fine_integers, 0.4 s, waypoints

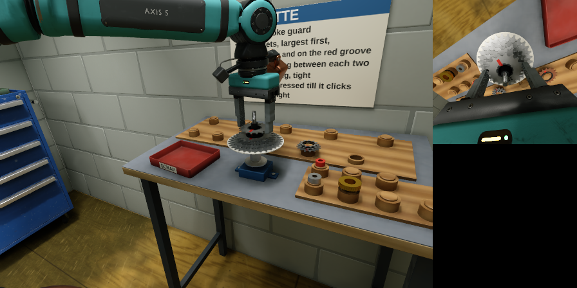R 750 -1 138, 0 0 -100, -39 92 0, 73. Base. Camera 473 -503 351, 30 86 -41, 93 -37 -10
75009,-69,13754,-6297,30761,11,7285,0,0,0

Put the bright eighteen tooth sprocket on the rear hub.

75009,-69,13154,-6342,30790,-9,6479,-22,-1,0
